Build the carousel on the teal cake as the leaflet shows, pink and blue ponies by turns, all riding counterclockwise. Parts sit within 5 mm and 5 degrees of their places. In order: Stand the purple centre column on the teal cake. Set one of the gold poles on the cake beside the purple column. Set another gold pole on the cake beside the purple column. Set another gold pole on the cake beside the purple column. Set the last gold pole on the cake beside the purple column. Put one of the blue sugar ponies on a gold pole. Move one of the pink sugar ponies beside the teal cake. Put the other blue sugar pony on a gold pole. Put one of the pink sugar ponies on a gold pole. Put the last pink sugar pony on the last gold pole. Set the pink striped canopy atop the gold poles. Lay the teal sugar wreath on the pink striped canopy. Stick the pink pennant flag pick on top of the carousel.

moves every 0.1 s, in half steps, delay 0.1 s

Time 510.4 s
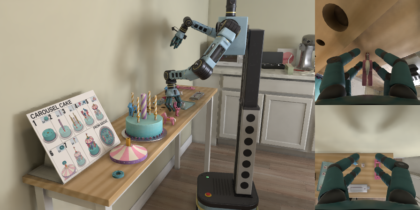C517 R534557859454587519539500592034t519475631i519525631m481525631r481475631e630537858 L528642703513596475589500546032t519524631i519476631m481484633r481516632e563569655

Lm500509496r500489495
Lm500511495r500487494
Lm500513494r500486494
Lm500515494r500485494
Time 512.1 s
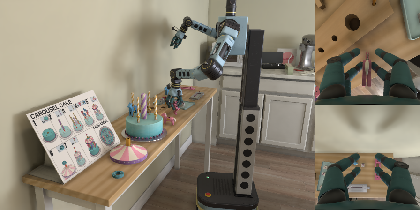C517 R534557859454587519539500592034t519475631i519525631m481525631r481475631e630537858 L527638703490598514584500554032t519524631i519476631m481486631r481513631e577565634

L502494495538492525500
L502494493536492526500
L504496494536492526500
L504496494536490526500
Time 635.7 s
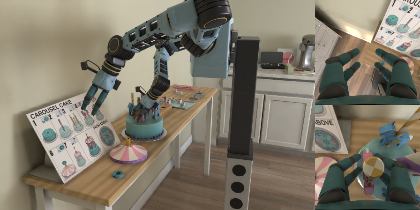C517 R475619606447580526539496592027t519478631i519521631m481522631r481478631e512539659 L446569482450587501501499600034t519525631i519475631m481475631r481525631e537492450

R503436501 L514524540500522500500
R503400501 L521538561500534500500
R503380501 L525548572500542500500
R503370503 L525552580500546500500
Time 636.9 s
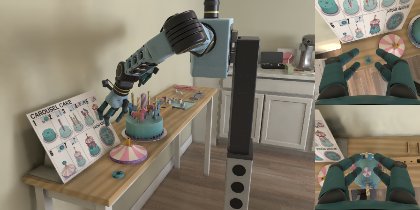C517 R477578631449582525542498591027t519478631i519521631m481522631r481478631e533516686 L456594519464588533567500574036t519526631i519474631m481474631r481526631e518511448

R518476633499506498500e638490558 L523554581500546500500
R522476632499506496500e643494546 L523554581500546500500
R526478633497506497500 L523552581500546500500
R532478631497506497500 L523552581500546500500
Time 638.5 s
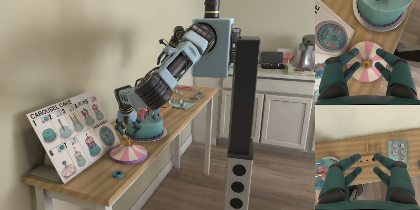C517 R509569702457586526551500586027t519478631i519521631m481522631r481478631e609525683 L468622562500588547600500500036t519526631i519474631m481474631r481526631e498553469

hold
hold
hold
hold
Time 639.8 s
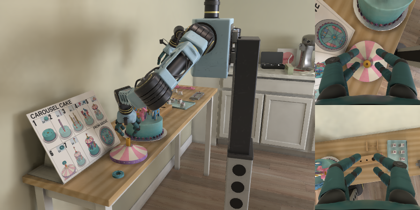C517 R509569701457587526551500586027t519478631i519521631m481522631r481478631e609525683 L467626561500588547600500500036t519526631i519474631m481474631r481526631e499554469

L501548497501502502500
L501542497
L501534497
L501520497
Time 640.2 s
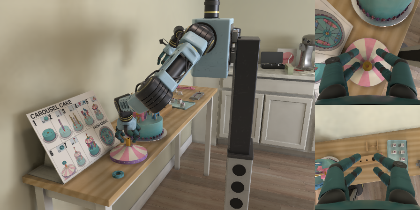C517 R509569701457587526551500586027t519478631i519521631m481522631r481478631e609525683 L467633561500588547600500499036t519526631i519474631m481474631r481526631e499557471

hold
L501502497
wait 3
Lm500508500r500492500
Lm500515497r500486497
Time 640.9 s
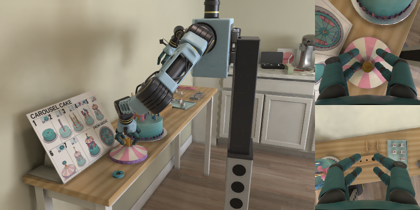C517 R509569701457587526551500586027t519478631i519521631m481522631r481478631e609525683 L467634561500588547600500499036t519526631i519474631m481475631r481525631e499557472

Lm500515497r500485497
Lm500514496r500486496
Lm500514496r500486496
Lm500515495
hold
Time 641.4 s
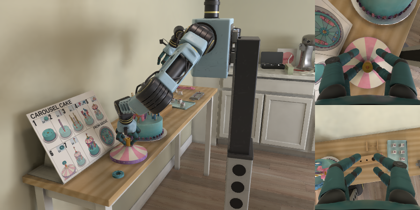C517 R509569701457587526551500586027t519478631i519521631m481522631r481478631e609525683 L467634561500588547600500499036t519526631i519474631m481485630r481516630e499557472

hold
Lr500486495
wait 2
L502498499
L502496499
L502494499
L501492497
L501490497
L501486497
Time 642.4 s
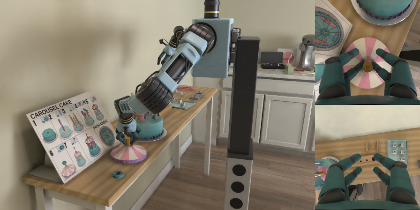C517 R509569701457587526551500586027t519478631i519521631m481522631r481478631e609525683 L467633561500588547600500499036t519526631i519474631m481485630r481516631e499557471

L502484499
L502484499
hold
hold
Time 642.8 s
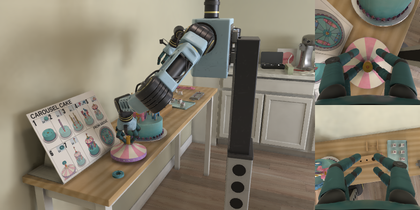C517 R509569701457587526551500586027t519478631i519521631m481522631r481478631e609525683 L467631561500588547600500499036t519526631i519474631m481485630r481516631e499556471

hold
hold
L501486497
L502474499
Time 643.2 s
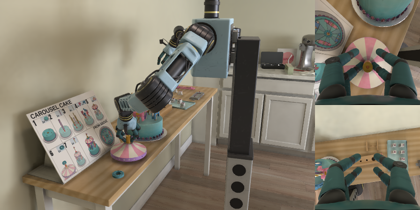C517 R509569701457587526551500586027t519478631i519521631m481522631r481478631e609525683 L467630561500588547600500499036t519526631i519474631m481485630r481516631e499556470

L503458501
L503448503
L507434508
L509420514
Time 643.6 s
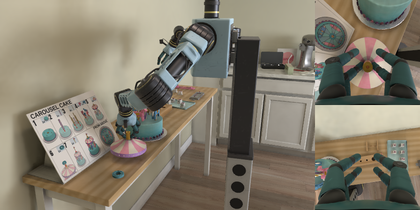C517 R509569701457587526551500586027t519478631i519521631m481522631r481478631e609525683 L467622562500588547600501499036t519526631i519474631m481485630r481516631e498553469

L511408520
L515402525
L514400529
L515400531499500498500e471480514
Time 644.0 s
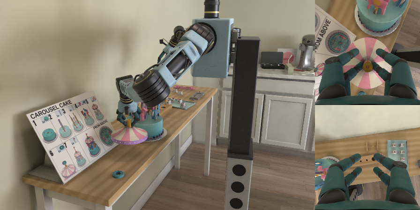C517 R509569701457587526551500586027t519478631i519521631m481522631r481478631e609525683 L469608565500588547600501499036t519526631i519474631m481485630r481516631e496549469

L516400535
L517400537
L516402541
L517404545
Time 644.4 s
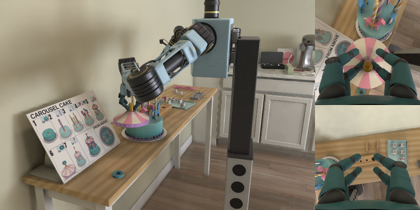C517 R509569701457587526551500586027t519478631i519521631m481522631r481478631e609525683 L471590572500588547600500500036t519526631i519474631m481485630r481516631e490547473

L517408551
L519412557
L520418565
L520426571
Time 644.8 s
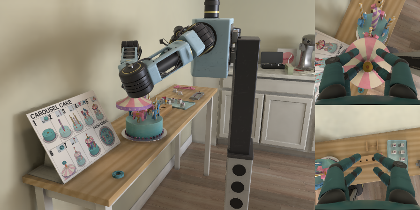C517 R509569701457587526551500586027t519478631i519521631m481522631r481478631e609525683 L474573583500588547600500499036t519526631i519474631m481485630r481516631e482546484

L521438580
L522452588
L524470593
L523488598
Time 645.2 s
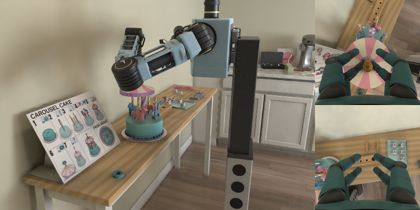C517 R509569702457587526551500586027t519478631i519521631m481522631r481478631e609525683 L477564596501589546600500499036t519526631i519474631m481485630r481516631e474544501

L521508598
L520522595
L516530585
L516530571
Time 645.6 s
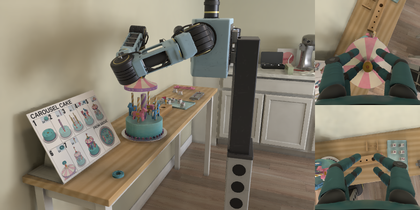C517 R509569702457587526552500586027t519478631i519521631m481522631r481478631e609525683 L480566613501589546600499499036t519526631i519474631m481485630r481516631e473544518

L512528555
L510522543
L508516529
L506510517
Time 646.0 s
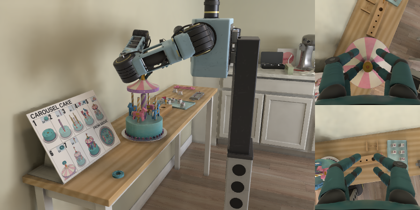C517 R509569702457587526551500586027t519478631i519521631m481522631r481478631e609525683 L482571624501589546600500499036t519526631i519474631m481485630r481516631e475544525

hold
hold
L501500497
hold
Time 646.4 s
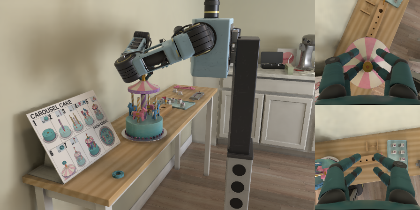C517 R509569702457587526551500586027t519478631i519521631m481522631r481478631e609525683 L482572625500588547600500499036t519526631i519474631m481485630r481516631e475545526

hold
L501508497502502499500
L502518495503502501500
L502526495503502501500
L501528496503502501500
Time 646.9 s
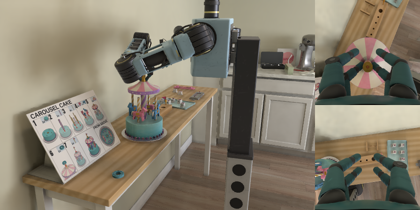C517 R509569702457587526551500586027t519478631i519521631m481522631r481478631e609525683 L482574625501588548600500498036t519526631i519474631m481485630r481516631e475546525

L501526496
L501524496
L503520497
L501514497
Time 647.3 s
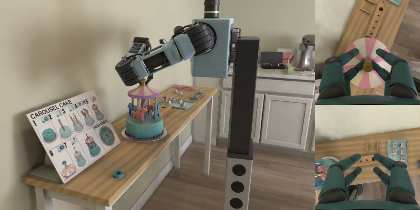C517 R509569702457587526551500586027t519478631i519521631m481522631r481478631e609525683 L482579625501588548600500498036t519526631i519474631m481485630r481516631e476548524

L501508497
hold
hold
Lm500510496r500489496
Lm500504499r500496499
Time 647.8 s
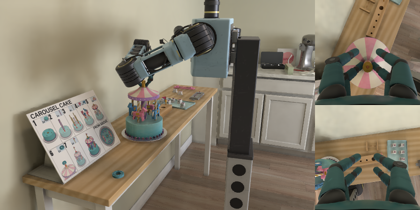C517 R509569702457587526551500586027t519478631i519521631m481522631r481478631e609525683 L482580625501588548600500498037t519527631i519473631m481484631r481517631e476548524

Lt500501500i500499500m500499500r500501500
Lt500504500i500496500m500497500r500503500
Lm500496500r500505500
Lt500501500i500499500
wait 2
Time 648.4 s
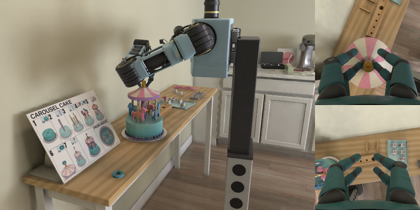C517 R509569702457587526551500586027t519478631i519521631m481522631r481478631e609525683 L482580625501588548600500498041t519529631i519471631m481481631r481521631e476548524

Lm500499500r500501500
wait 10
Lr500499500
hold
hold
L501470497t500508500i500492500m500485500r500515500e499496504
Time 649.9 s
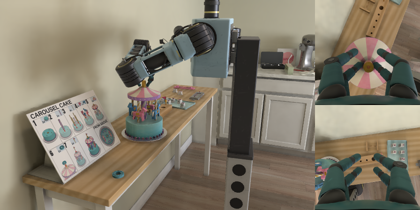C517 R509569702457587526551500586027t519478631i519521631m481522631r481478631e609525683 L482580625501588548600500498041t519528631i519472631m481480631r481521631e476548524

L502444495m500484500
L499430485502498499500
L496440470500494500500m500493500
L489466438500490500500r500503500
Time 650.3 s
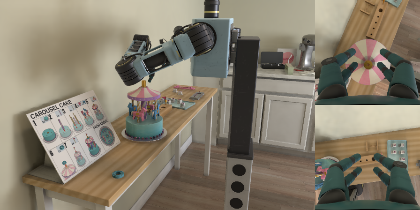C517 R509569702457587526551500586027t519478631i519521631m481522631r481478631e609525683 L482571624500587549600500499055t519536631i519465631m481465631r481535631e475545524

L482492409500486500500
L478520387500484500500
L475540378499482498500
L477554377497482499500
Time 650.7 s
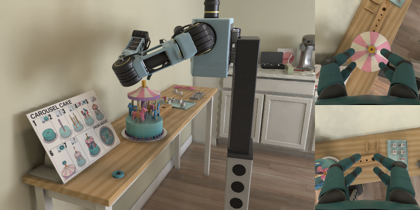C517 R509569701457587526551500586027t519478631i519521631m481522631r481478631e609525683 L478572607496587549600500508056t519536631i519464631m481464631r481536631e475547507

L476562381497482499500
L478568385497484499500
L478572387497484499500
L478574387497482499500
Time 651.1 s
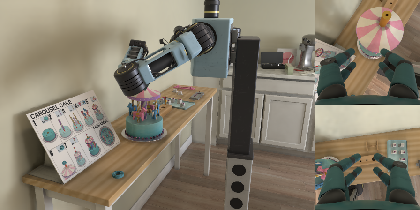C517 R509569702457587526551500586027t519478631i519521631m481522631r481478631e609525683 L474583587491587548598500518056t519536631i519464631m481464631r481536631e483549485

L479576389498482501500
L480578391498482501500
L480578393498482501500
L480580393497482499500
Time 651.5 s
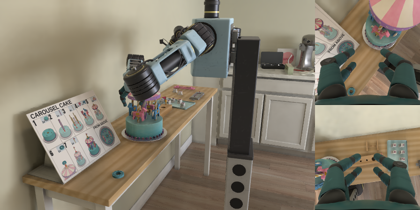C517 R509569701457587526551500586027t519478631i519521631m481522631r481478631e609525683 L470596568486588546596500529056t519536631i519464631m481464631r481536631e494545468

L480580393497482499500
L478580393498482501500
L478580393498482501500
L479580395498482501500
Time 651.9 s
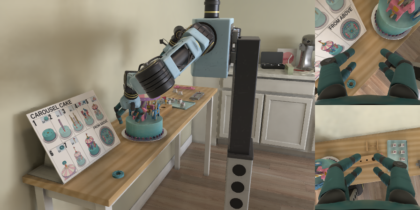C517 R509569701457587526551500586027t519478631i519521631m481522631r481478631e609525683 L467609552482588544592500538056t519536631i519464631m481464631r481536631e503539458

L478580393500482500500
L478578393500482500500
L478576393500482500500
L479574395498482501500
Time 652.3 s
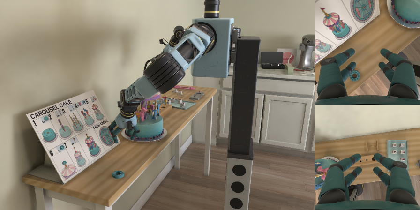C517 R509569701457587526551500586027t519478631i519521631m481522631r481478631e609525683 L462624532477588542587499549056t519536631i519464631m481464631r481536631e508535454

L479570402498484501500
L483556419498486501500
L487542439498490501500
L492522465498494501500
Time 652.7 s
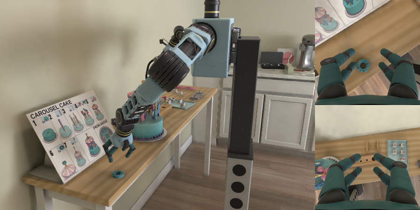C517 R509569701457587526551500586027t519478631i519521631m481522631r481478631e609525683 L459635517474588539583500556056t519536631i519464631m481464631r481536631e510534453

hold
hold
hold
hold
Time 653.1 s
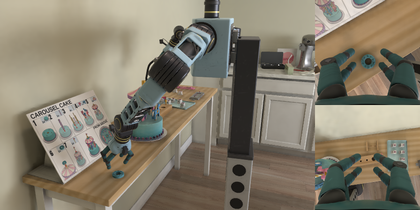C517 R509569701457587526551500586027t519478631i519521631m481522631r481478631e609525683 L458636515473589538582500557056t519536631i519464631m481464631r481536631e510535453

hold
hold
L503500501
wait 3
L503502501500508500500
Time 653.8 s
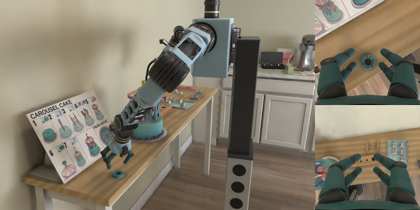C517 R509569701457587526551500586027t519478631i519521631m481522631r481478631e609525683 L459636515474589538582500557056t519536631i519464631m481464631r481536631e510535453

L503508503500516500500
L504522505500520500500
L501534504500518500500
L501538504
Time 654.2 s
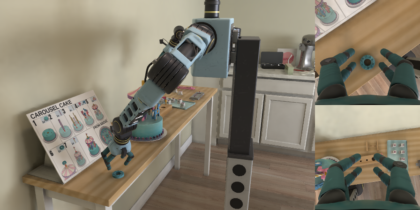C517 R509569701457587526551500586027t519478631i519521631m481522631r481478631e609525683 L459640516477589540587500549056t519536631i519464631m481464631r481536631e509537454

L503538501
L504530499
L503522497
L502512499
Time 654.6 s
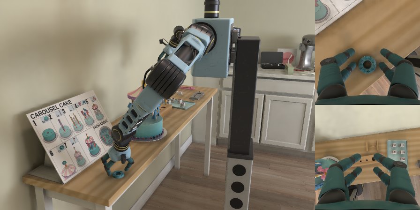C517 R508569701457587526551500586027t519478631i519521631m481522631r481478631e609525683 L459646516479589541588500547056t519536631i519464631m481464631r481536631e508541456

L502506499
hold
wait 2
Lm500508500r500492500
Lm500511500r500489500
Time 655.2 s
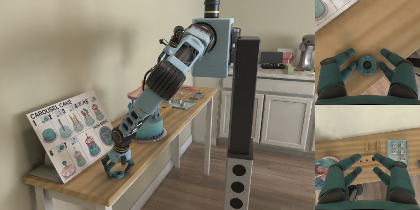C517 R509569701457587526551500586027t519478631i519521631m481522631r481478631e609525683 L459646516478589541588500547056t519536631i519464631m481465631r481535631e508542456

Lm500511500r500489500
Lm500510500r500490500
Lm500510500r500490500
Lm500511499r500490500
Lm500511499r500489499
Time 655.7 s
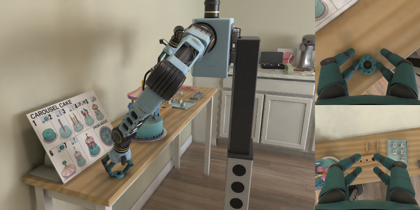C517 R509569701457587526551500586027t519478631i519521631m481522631r481478631e609525683 L459646516478589541588500547056t519536631i519464631m481473633r481527633e508542456

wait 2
L500498500
L500496500
L500492500
L502490499
L502488499
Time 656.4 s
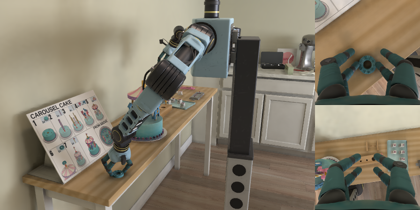C517 R508569701457587526551500586027t519478631i519521631m481522631r481478631e609525683 L459645516478589541588500547056t519536631i519464631m481473633r481527633e508541456

L502488499
hold
hold
hold
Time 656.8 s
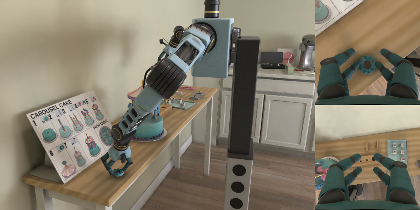C517 R509569701457587526551500586027t519478631i519521631m481522631r481478631e609525683 L459644516478589541588500547056t519536631i519464631m481473633r481527633e508540456

L503494522
L505488547
L506484568
L506482574
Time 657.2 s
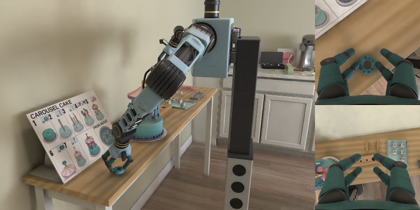C517 R509569701457587526551500586027t519478631i519521631m481522631r481478631e609525683 L459642524478589541588500547056t519536631i519464631m481473633r481527633e507542457

L506480578
L505482576
L506482578
L507482576
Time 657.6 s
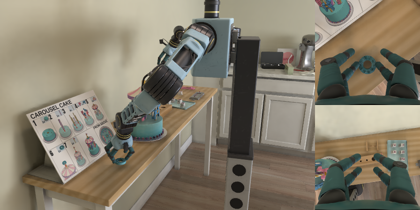C517 R509569701457587526551500586027t519478631i519521631m481522631r481478631e609525683 L460639538479589541588500547056t519536631i519464631m481473633r481527633e505547460

L506482572
L505484564
L504488543
hold
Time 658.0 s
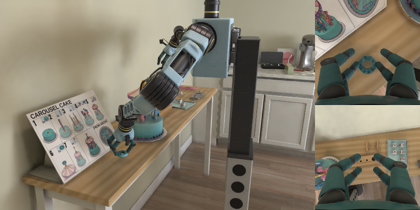C517 R509569701457587526551500586027t519478631i519521631m481522631r481478631e609525683 L460637548478589541588500547056t519536631i519464631m481473633r481527633e503552465

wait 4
L502500499
L501500497
hold
L501500497
